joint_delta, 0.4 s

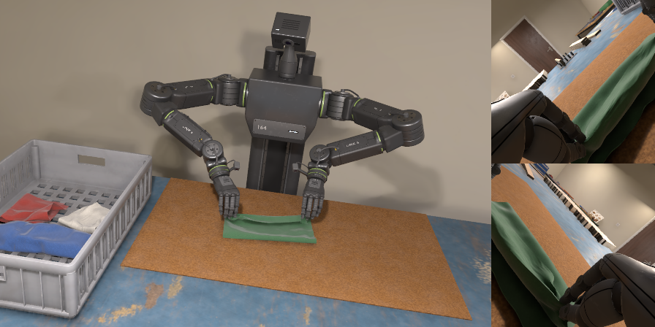R joints 94 48 -114 111 31 -30 68, 562 -98 40, 26 17 -95, 79 52 31, 0, tips 12 33 105, 19 43 106, 2 40 106, -11 38 102, -23 39 92. L joints 101 45 -123 129 19 -67 104, 504 121 41, 31 -4 -95, -94 11 -31, 0, tips 11 -33 104, 17 -43 106, 3 -43 106, -11 -38 103, -23 -40 92. Torso joints 620. Base. Camera 1864 26 807, -91 -7 -41, -12 99 10

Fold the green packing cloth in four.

R460511533511434484535500t503523489i497485493m502493496r500501500l500501500 L481493499502459470522500t504478490i499514494m501508496r500499500l500500500
